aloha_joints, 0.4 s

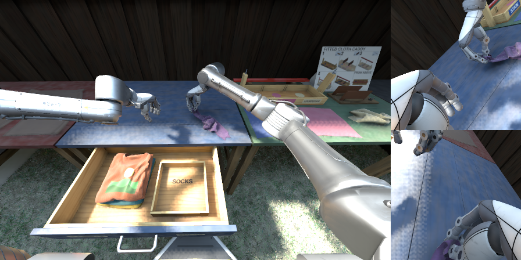R joints 71 25 -50 74 76 -73 -7, 742 7 856, -10 -6 -99, 46 88 -11, 0, tips 19 51 131, 31 59 135, 6 60 135, -11 54 132. L joints 87 76 -96 129 44 -45 74, 622 202 908, 10 -4 -99, -93 36 -10, 35, tips 14 -25 135, 25 -76 136, 6 -76 135, -12 -77 132. Torso joints 600. Base. Head 0 45. Camera 137 1 1301, 70 0 -71, 0 -100 0
[1.514, 1.331, -1.682, 2.252, 0.762, -0.794, 1.293, 0.34, 0.014, -0.025, 0.135, 0.025, -0.076, 0.136, 0.006, -0.076, 0.135, -0.012, -0.077, 0.132, 1.241, 0.443, -0.869, 1.291, 1.331, -1.281, -0.117, 0.00, 0.019, 0.051, 0.131, 0.031, 0.059, 0.135, 0.006, 0.060, 0.135, -0.011, 0.054, 0.132, 0.600, 0.000, 0.000, 0.000, 0.002, 0.786]

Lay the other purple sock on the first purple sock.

[1.514, 1.331, -1.682, 2.253, 0.762, -0.794, 1.294, 0.34, 0.014, -0.025, 0.135, 0.025, -0.076, 0.136, 0.006, -0.076, 0.135, -0.012, -0.077, 0.131, 1.408, 0.210, -0.985, 0.832, 1.379, -1.408, -0.347, 0.00, 0.021, 0.074, 0.119, 0.022, 0.040, 0.126, 0.006, 0.049, 0.130, -0.011, 0.054, 0.132, 0.600, 0.000, 0.000, 0.000, -0.001, 0.784]
